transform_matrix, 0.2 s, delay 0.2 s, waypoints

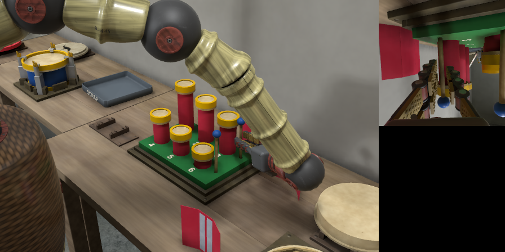R 681 -121 104, 20 94 -27, -98 20 0, 15. Base. Camera 12 -890 732, 47 73 -50, 83 -55 -2
matrix: -0.055 -0.979 0.195 0.681 -0.263 0.203 0.943 -0.121 -0.963 0.001 -0.269 0.104; gripper: 0.015
base: 0.000 0.000 0.000

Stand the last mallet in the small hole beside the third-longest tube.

matrix: -0.054 -0.979 0.195 0.673 -0.249 0.202 0.947 -0.161 -0.967 0.003 -0.255 0.147; gripper: 0.050
base: 0.001 0.000 0.000
